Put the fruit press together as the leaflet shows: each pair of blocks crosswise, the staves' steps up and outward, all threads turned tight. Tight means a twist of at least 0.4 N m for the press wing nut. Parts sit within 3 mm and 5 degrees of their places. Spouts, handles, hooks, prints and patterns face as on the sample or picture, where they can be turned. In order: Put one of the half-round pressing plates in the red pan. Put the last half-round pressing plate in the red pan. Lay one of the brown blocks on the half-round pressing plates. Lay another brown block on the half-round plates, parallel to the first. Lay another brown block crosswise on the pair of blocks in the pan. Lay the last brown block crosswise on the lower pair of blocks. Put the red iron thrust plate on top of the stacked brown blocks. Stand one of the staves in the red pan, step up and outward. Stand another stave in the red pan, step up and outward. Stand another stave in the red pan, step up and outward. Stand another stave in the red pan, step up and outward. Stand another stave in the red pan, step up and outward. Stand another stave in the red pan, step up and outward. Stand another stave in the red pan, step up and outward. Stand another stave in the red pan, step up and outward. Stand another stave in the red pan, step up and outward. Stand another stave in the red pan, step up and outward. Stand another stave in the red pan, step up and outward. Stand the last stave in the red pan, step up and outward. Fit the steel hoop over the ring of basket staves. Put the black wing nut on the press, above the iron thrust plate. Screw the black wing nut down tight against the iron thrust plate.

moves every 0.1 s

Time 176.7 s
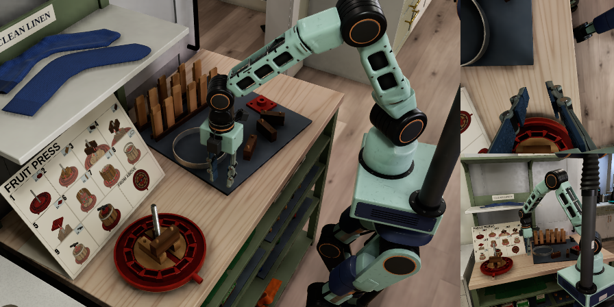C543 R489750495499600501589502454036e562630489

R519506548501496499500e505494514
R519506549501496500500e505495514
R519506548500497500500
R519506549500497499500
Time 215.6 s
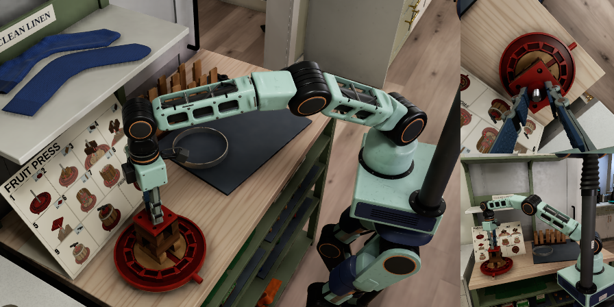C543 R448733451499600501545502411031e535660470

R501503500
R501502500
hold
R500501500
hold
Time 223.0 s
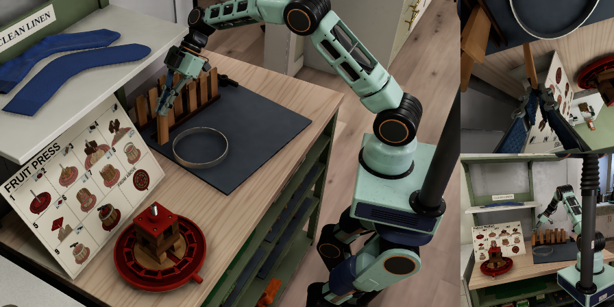C543 R447735549454576453573502432007e542650535

R520498453496500502500e521472480
R517498451497500502500e520476480
R512498450498500502500e516481480
R506498450
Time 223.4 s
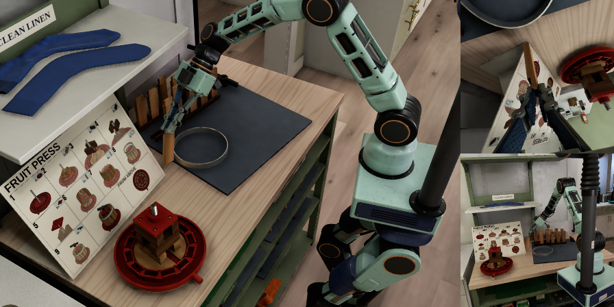C543 R453734528451572451573503431007e551638526

R500497449
R495497450
R490497451501499500500
R487497451502499500500
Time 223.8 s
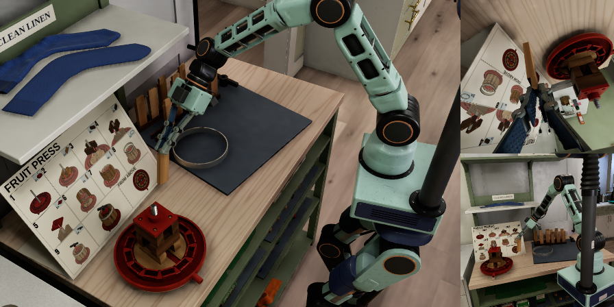C543 R450733506452573451573503432007e553635517

R486497452502500499500
R485497452502499498500
R483498453503499498500
R483500453503499497500
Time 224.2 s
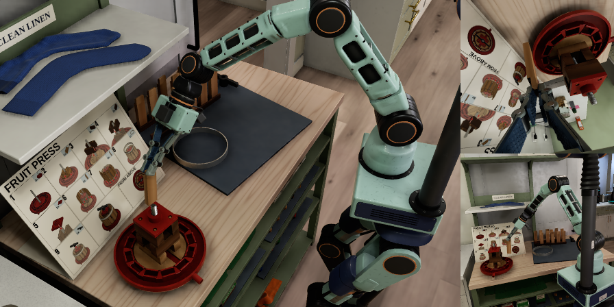C543 R442732485455576454574503433007e550636508

R484501453502499497500e487509473
R484502455502499497500
R486503461502500497500
R490504472501500498500
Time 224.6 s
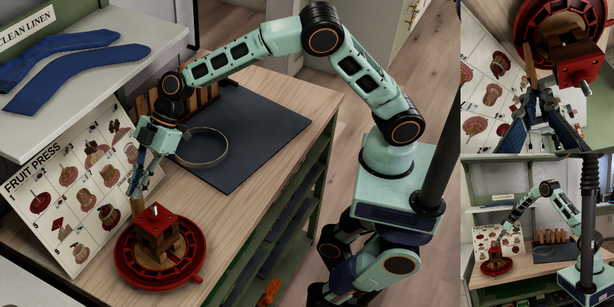C543 R435733466459580456575502434007e544641497

R495502486500500499500
hold
R500500500
hold
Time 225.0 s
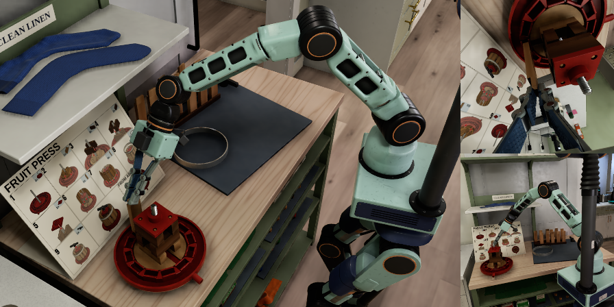C543 R435734464460580456575501434007e543642495

hold
R500502501
R500504501
R500505501
R500505501
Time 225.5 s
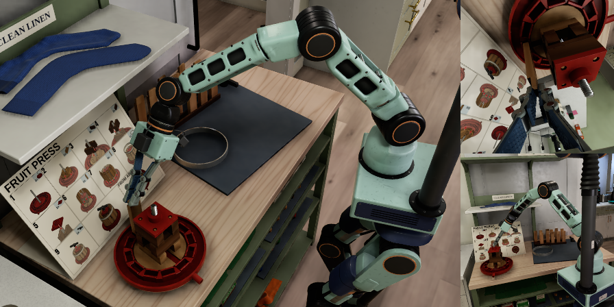C543 R434735464460580456575501434007e542642495

R500505500
R500505500
R500504500
R500504500
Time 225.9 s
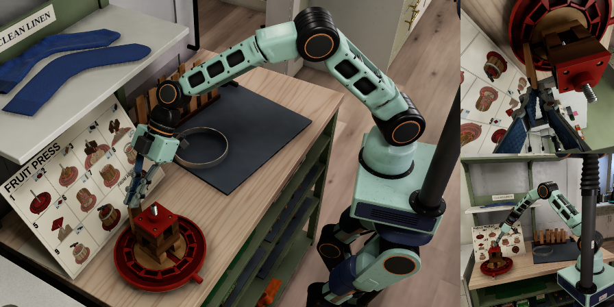C543 R434737464460580455575501434007e541643496

R500505499500501500500
R500505499
R500504500
R500504500
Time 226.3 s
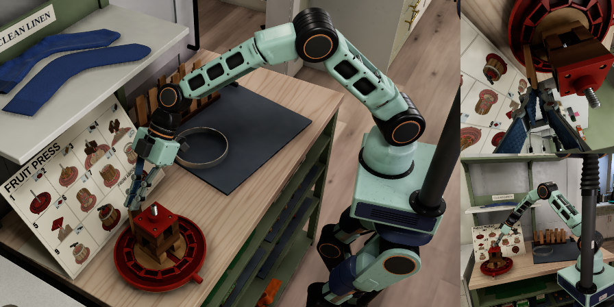C543 R434739464459580456575501433007e541644496

R500505500
R501505500
hold
R500501500
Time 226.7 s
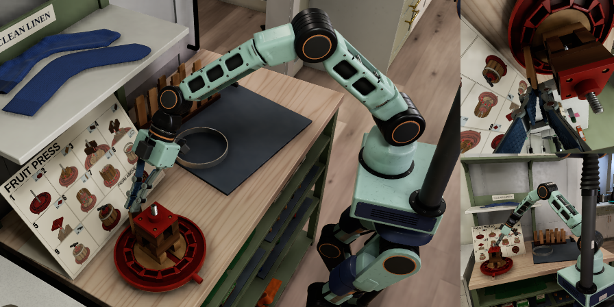C543 R434741464459580456575501434007e541644496

hold
hold
R500501500500500500510
R500501500500500500507
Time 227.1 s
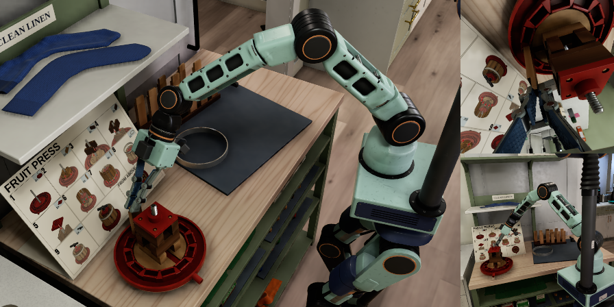C543 R434741464459580456575501433008e540644496

hold
R500500500
R501499501
R504491505
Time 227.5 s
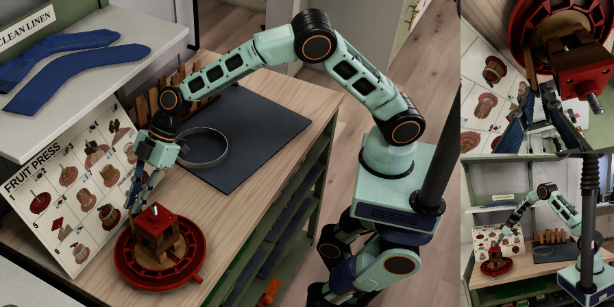C543 R435741464459580456575501434014e540644496

R508484511
R510483519500502500500
R511488526500505499500
R512492536500509498500
